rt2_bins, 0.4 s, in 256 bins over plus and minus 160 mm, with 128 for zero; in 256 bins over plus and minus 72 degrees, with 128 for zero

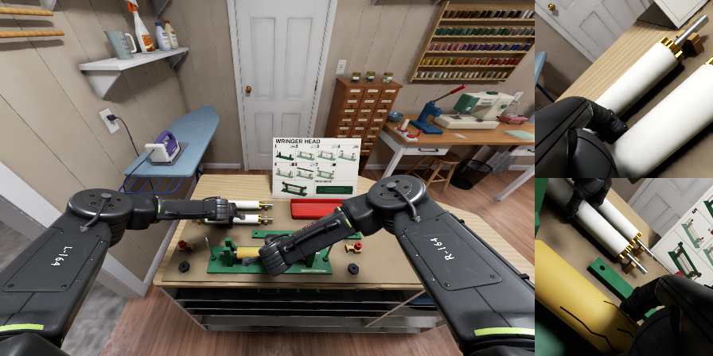R 449 -5 61, 0 0 -100, 100 0 0, 33, tips 12 16 104, 20 61 105, 5 61 105, -9 34 48, -18 35 43. L 616 154 33, 0 0 -100, -100 0 0, 35, tips 12 -14 105, 20 -61 106, 5 -61 106, -9 -36 47, -18 -35 43. Base. Camera 142 2 671, 76 1 -65, 1 -100 0

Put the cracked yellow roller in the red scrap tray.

0 128 127 182 128 128 128 198 128 128 128 128 128 128 128 128 128 128 129 127 128 129 127 128 128 128 128 128 128 115 128 134 128 128 122 128 128 122 128 128 128 128 128 128 129 128 128 128
